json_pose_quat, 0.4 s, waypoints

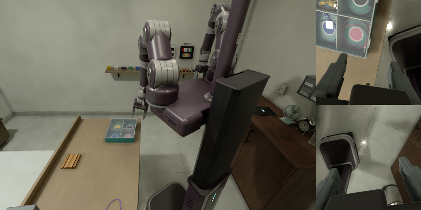R 343 -410 357, 0 0 -100, 0 -100 0, 94. L 394 113 187, 12 17 -98, -57 -80 -21, 66. Base. Camera -366 533 815, 67 -52 -53, -59 -81 4
{"right": {"position": [0.343, -0.410, 0.357], "rotation": [0.001, -1.000, 0.000, 0.001], "gripper": 0.094}, "left": {"position": [0.394, 0.113, 0.187], "rotation": [0.101, -0.947, 0.303, -0.031], "gripper": 0.066}, "base": [0.000, 0.000, 0.000]}

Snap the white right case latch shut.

{"done": true}
